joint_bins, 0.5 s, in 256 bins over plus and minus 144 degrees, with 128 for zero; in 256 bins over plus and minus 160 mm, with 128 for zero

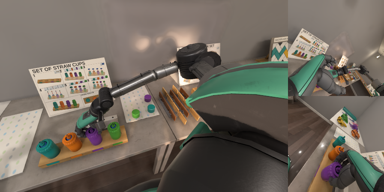R joints 81 52 -106 110 71 -34 8, 428 -83 117, 0 -1 -100, 55 84 -1, 49, tips 14 14 124, 21 77 125, 4 80 125, -13 74 121, -28 74 109. L joints 44 47 -32 80 142 -77 10, 464 155 388, -60 -80 -4, -80 60 0, 82, tips 15 2 125, 21 -95 125, 4 -95 125, -12 -96 122, -27 -96 106. Torso joints 389. Base. Head -44 42. Camera 65 -58 613, 52 -52 -68, -70 -72 1

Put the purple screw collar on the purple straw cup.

117 123 138 134 96 101 182 93 130 128 128 128 128 128 128 128 128 128 129 128 128 128 128 128 128 128 128 128 128 128 218 128 128 128 128 128 128 128 128 128 128 128 128 128 128 128 128 128 128 128 128 128
